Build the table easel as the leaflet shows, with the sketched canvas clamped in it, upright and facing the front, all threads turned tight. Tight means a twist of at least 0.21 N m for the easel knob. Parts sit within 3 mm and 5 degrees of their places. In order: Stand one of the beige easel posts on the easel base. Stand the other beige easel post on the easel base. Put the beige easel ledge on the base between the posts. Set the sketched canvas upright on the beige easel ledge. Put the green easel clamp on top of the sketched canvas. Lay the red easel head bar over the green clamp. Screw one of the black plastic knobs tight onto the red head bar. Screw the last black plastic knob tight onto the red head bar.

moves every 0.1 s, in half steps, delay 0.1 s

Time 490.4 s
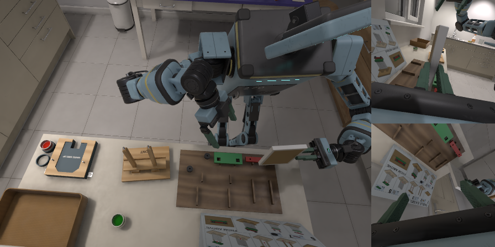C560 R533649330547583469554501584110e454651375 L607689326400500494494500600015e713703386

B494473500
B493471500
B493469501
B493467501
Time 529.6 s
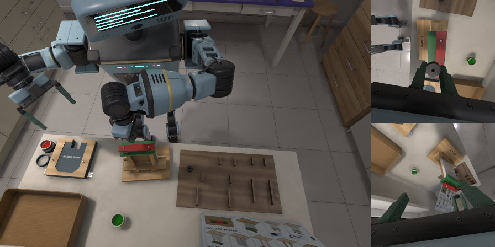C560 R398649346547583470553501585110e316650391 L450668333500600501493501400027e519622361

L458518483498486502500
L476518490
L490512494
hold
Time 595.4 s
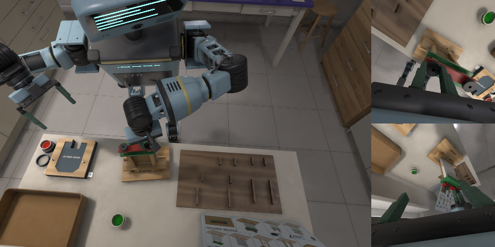C560 R398649346547583470553501585110e316650391 L467679331500600499404499472027e537620365

L500500500500538498500
L502500500500538498500
L502500500500542496500
L500500500500566496500e496506496
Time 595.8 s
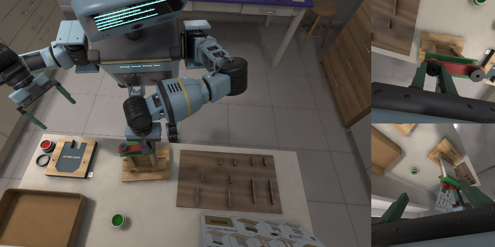C560 R398649346547583470553501585110e316650391 L467679331499600499400500503027e538623364

L500500498500594496500
L502500498500580496500
L502502498500548496500
L500502500500528496500
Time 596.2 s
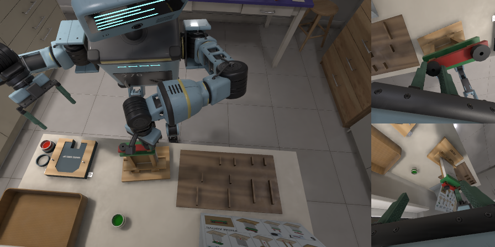C560 R398649346547583470552501585110e316650391 L467679331500600499419500558027e538626363

L500502500498524496500
L500502500498524498500
L500502500500524498500
L500502498500532498500
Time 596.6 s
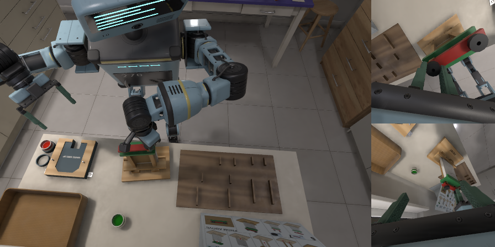C560 R398649346547583470552501585110e316650391 L467679331500600499431501572027e538627363

L500502498498544498500
L500502500498550498500
L500500500500498500500
hold
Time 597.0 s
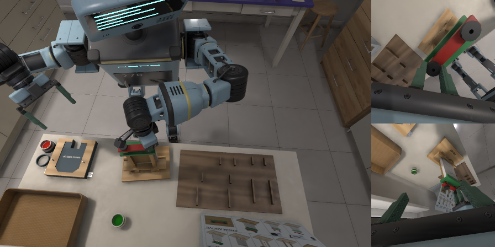C560 R398649346547583470553501585110e316650391 L467679331500600499453501588027e538628362

hold
hold
hold
L500500498500516500500
L500502498500532500500
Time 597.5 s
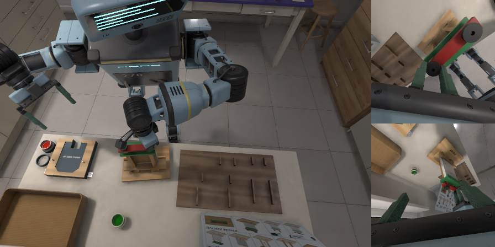C560 R398649346547583470553501585110e316650391 L467679331500600499445501584027e538628362

L500502500500524500500
hold
hold
hold
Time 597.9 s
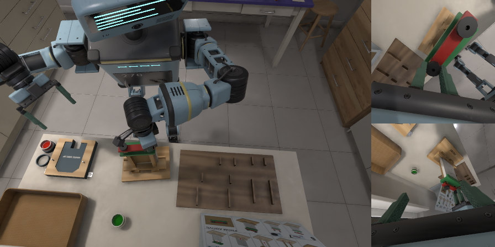C560 R398649346547583470553501585110e316650391 L467679331499600499457501590027e538629362

L500502500500534498500
L500502500500562498500
L500502500500546498500
L500502500500518498500
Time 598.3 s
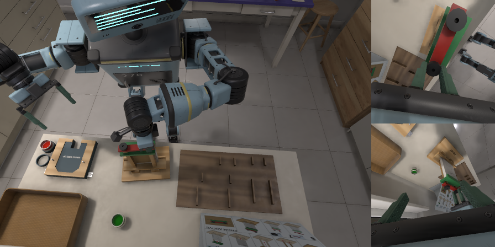C560 R398649346547583470552501585110e316650391 L467679331499600499482501598027e538630362

hold
hold
L500502500500502500523
hold
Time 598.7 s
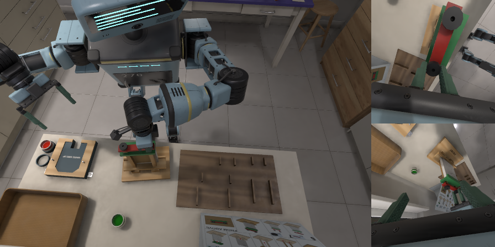C560 R398649346547583470553501585110e316650391 L467679331499600499486501599035e539631361

hold
hold
L500496500
L500472500
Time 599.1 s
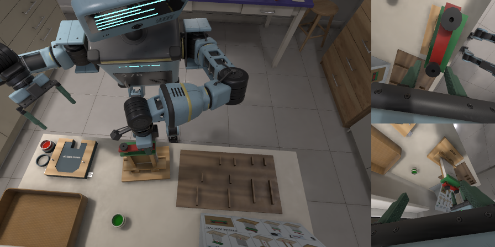C560 R398649346547583470553501585110e316650391 L467679331499600499486501599050e538631361

L502446506
L512436526e512460518
L527442547
L537452563
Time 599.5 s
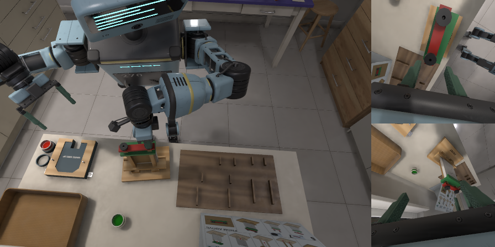C560 R398649346547583470552500585110e316650391 L470667336499600498486502599050e542623365

L541462569
L541466569
L539470567
L533476557
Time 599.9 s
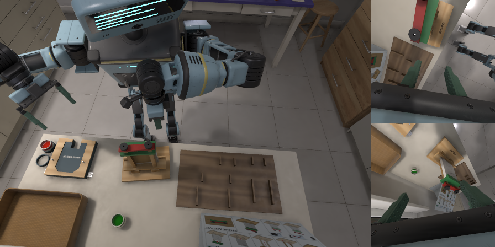C560 R398649346547583470552500585110e316650391 L478660349499600498486502599050e550621370

L527482545
L514490526
hold
hold
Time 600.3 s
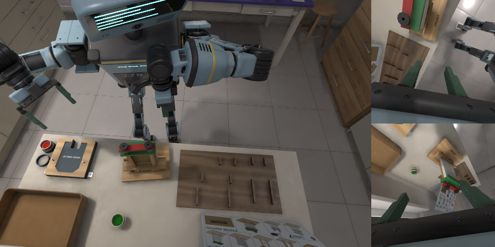C560 R398649346547583470553501585110e316650391 L483657357499600498486502599050e557619374

hold
hold
hold
hold
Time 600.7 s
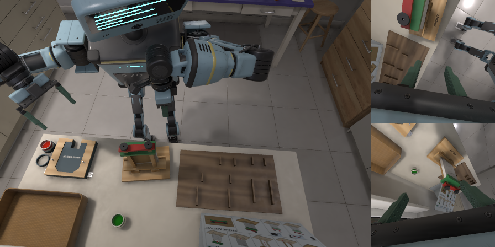C560 R398649346547583470553501585110e316650391 L483657357500600499486501599050e557619374

hold
hold
hold
hold
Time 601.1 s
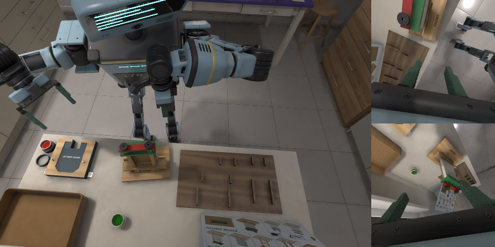C560 R398649346547583470553501585110e316650391 L483657357500600499486501599050e556619374

done
